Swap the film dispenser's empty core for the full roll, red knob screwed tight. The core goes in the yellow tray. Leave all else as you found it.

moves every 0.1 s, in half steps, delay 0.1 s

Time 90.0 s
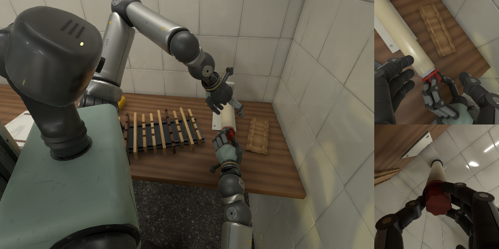C538 R540627395513500599432427509033t500476645i523515645m500527647r477518645e518659255 L538600401550582528566485427072t500545645i523456647m500456646r477456647e451524429

R497494499516502620500m500489497
R499494498516502620500t500509498i500502501m500490498e460522525
R500494500515502618500i500501500
R500496500517502617500t500511497m500490498
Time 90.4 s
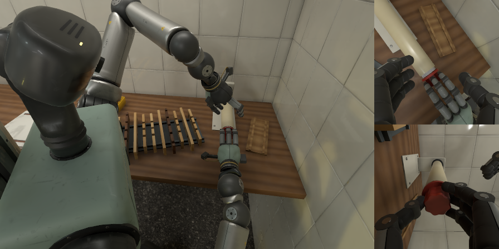C538 R540626395513500599514401498033t500475645i523517645m500525647r477518645e508664261 L538600401550582528566485427072t500545645i523456647m500456646r477456647e451524429

R500496500517500617500
R502496499516500620500
R502496499516500620500
R500498500515502618500
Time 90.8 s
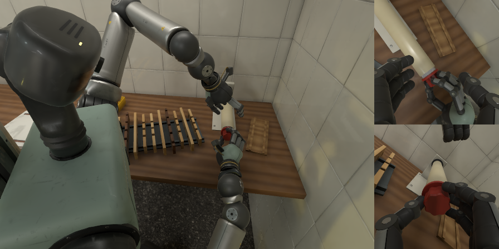C538 R540626395513499599585449488033t500475645i523517645m500525647r477518645e497668269 L538600401550582528566485427072t500545645i523456647m500456646r477456647e451524429

R500498500515500616500
R500498500513500612500
R500498500509500571500t500509497
R500500500503500526500
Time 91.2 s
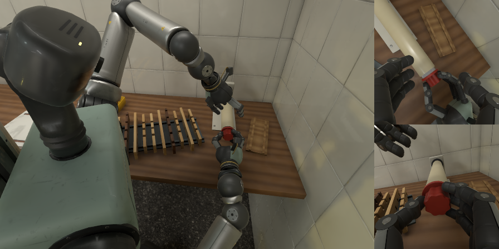C538 R540626395513499599597520487033t500475645i523517645m500526647r477519645e489669276 L538600401550582528566485427072t500545645i523456647m500456646r477456647e451524429

hold
hold
R499500498506500545500t500507498m500492498
R499498498511500588500t500502499m500497499e481498524
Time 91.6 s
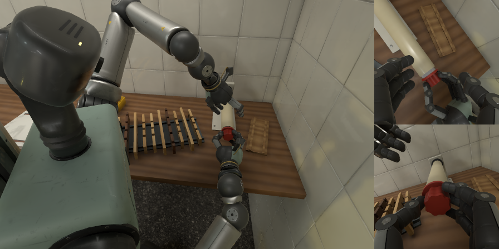C538 R540626395513499599593534488033t500475645i523517645m500526647r477519645e487669278 L538600401550582528566485427072t500545645i523456647m500456646r477456647e451524429

R499500498509500565500t500499500m500501500
R499500498501500508500i500501500r500501500
R499500498494500455500t500499500i500502500m500501500r500502500
R499498498489500417500m500501500
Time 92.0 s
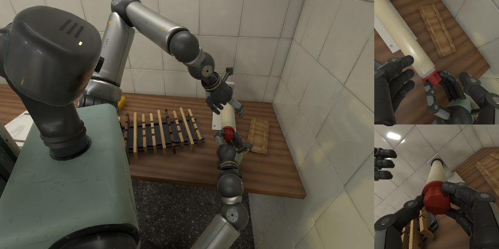C538 R541626395513499599588547489037t500473645i523518645m500527647r477519645e487669278 L538600401550582528566485427072t500545645i523456647m500456646r477456647e451524429

R499500498486500397500t500497500i500504500m500503500r500504500
R499500498484500387500t500493500i500510501m500506500r500509501
R499500496485500382500t500491500i500512501m500506500r500510501
R499498496486498381500t500493500i500510501m500504500r500509501
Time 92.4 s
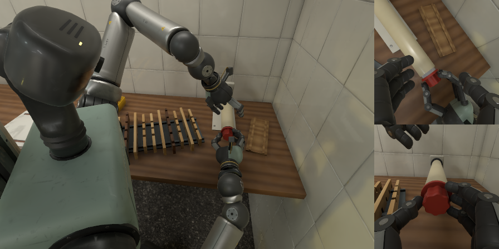C538 R541626395514500599594468487047t500468645i523526646m500532647r477527646e497668269 L538600401550582528566485427072t500545645i523456647m500456646r477456647e451524429

R499500496484498380500t500498500m500501500
R499500498485500382500i500503501m500499500
R497498499485500382500
R497498499485500382500
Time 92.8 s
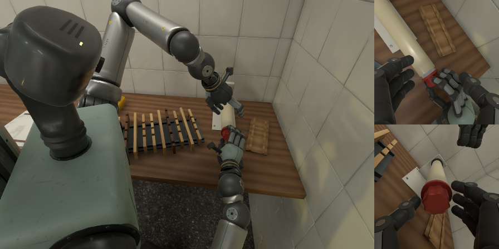C538 R541626395513500599533406495050t500465645i523532647m500533647r477532646e507664262 L538600401550582528566485427072t500545645i523456647m500456646r477456647e451524429

R499498496484498380500
R499498496484498380500
R499498498486500380500
R499498498486500381500
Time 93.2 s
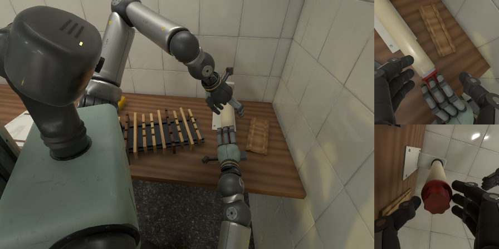C538 R541626395513500599448415507050t500465645i523532647m500533647r477532646e517659256 L538600401550582528566485427072t500545645i523456647m500456646r477456647e451524429

R499498498484500380500
R499498498484500380500
R497500499485498382500
R497498497484498380500
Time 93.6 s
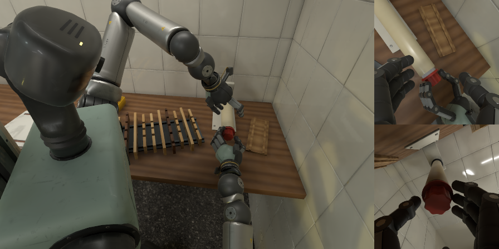C538 R540626395513499599402488513050t500465645i523532647m500533647r477532646e526652252 L538600401550582528566485427072t500545645i523456647m500456646r477456647e451524429

R499498496484500380500
R499498498485500382500
R499498498485500382500
R499498498486500386500e536460493
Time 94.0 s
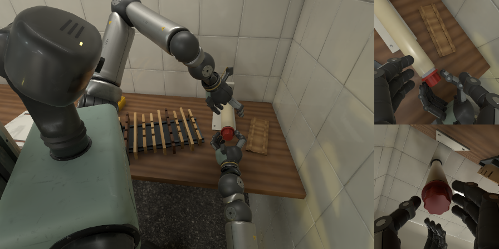C538 R541626395513499599430570510050t500465645i523532647m500533647r477532646e534645249 L538600401550582528566485427072t500545645i523456647m500456646r477456647e451524429

R497500499490500427500
R499500498496500472500
hold
hold
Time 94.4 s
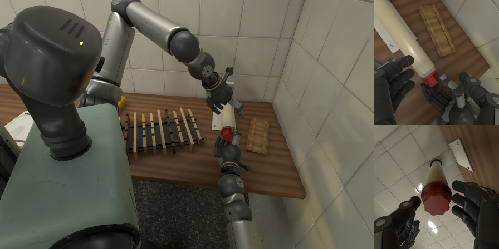C538 R541626395513499599456590506050t500465645i523532647m500533647r477532646e537641249 L538600401550582528566485427072t500545645i523456647m500456646r477456647e451524429

R498498501493500451500t500503500i500496500m500496500r500498501
R498498501487500400500t500507500i500495500m500493500r500494501
R500496500485500384500t500510500i500495500m500494500r500491500
R499498498485500388500t500505500i500494500m500494500r500495500
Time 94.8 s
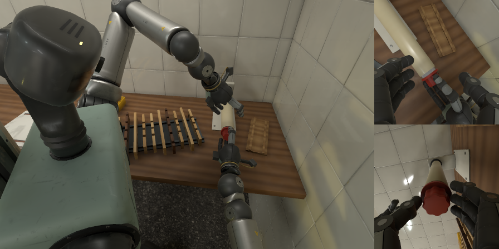C538 R540626396513499599512599499040t500470645i523528647m500528647r477527647e541637249 L538600401550582528566485427072t500545645i523456647m500456646r477456647e451524429

R499498498489500429500t500505500i500494500m500494500r500495500
R497500499498498484500t500503499i500499499m500498499r500498499
R497500499506500547500t500515495i500494498m500493498r500493498
R497500499513500593500t500525490i500490496m500488496r500488496
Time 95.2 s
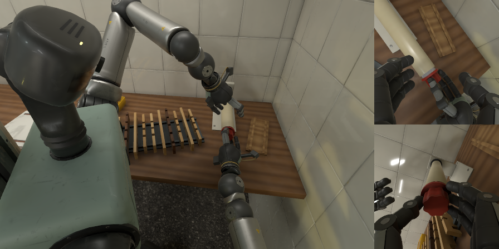C538 R540626396513499599528596497034t500473645i523523646m500525647r477522646e542635249 L538600401550582528566485427072t500545645i523456647m500456646r477456647e451524429

R497500499515500616500t500528488i500488496m500486495r500488496
R499502496515500618500t500525490i500491498m500483495r500491498
R497502497516500620500t500522492i500496500r500494499
R497502497517500622500t500519494i500500501r500495499
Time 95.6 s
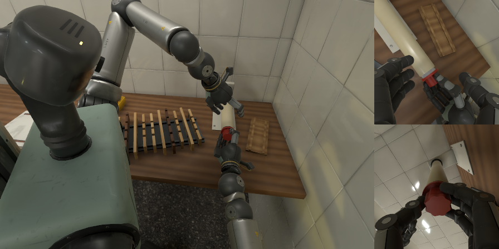C538 R541626396513499599445583508032t500477644i523514644m500526647r477516645e535643249 L538600401550582528566485427072t500545645i523456647m500456646r477456647e451524429

R495500498516500620500t500516495i500501501m500487497r500496499
R495500498515502618500t500514495i500502500m500488497r500497499
R495498498516502620500t500511497i500503501m500490498r500499500e468532512
R496498499516500620500t500509497i500503501m500491498r500499500
